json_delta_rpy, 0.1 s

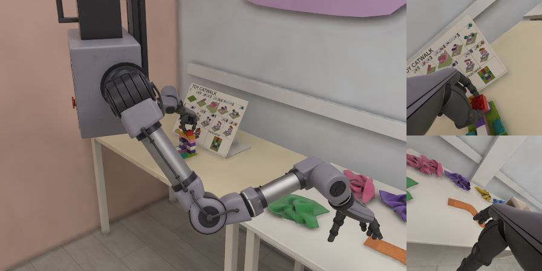R 592 -425 195, 0 0 -100, 100 0 0, 96, tips 15 -12 123, 26 105 124, 5 106 125, -16 106 122, -40 102 103. L 421 564 123, 0 -1 -100, -90 -44 1, 15, tips 13 -25 124, 22 -64 125, 5 -45 63, -12 -43 56, -28 -40 51. Base. Camera -97 -1171 910, 29 86 -41, 95 -32 1

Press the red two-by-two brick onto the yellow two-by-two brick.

{"left": {"position": {"x": 3.3, "y": 17.9, "z": -0.4}, "rotation": {"roll": 0.2, "pitch": -0.1, "yaw": 2.1}, "grip": 0.00}}
